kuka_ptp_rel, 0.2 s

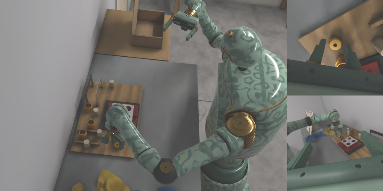R joints 19 54 33 136 -80 78 -40, 371 -235 326, 39 91 -12, 92 -39 -1, 110. L joints 86 40 -75 90 -141 118 61, 552 227 39, 0 0 -100, 80 -60 0, 42. Torso joints 266. Camera 392 960 1234, 6 -65 -75, -99 -15 6

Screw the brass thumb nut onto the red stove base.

L: PTP_REL {A1 -1.07, A2 -0.20, A3 -0.04, A4 -0.44, A5 -0.17, A6 -1.08, A7 0.28}
L: GRIP(38.0)
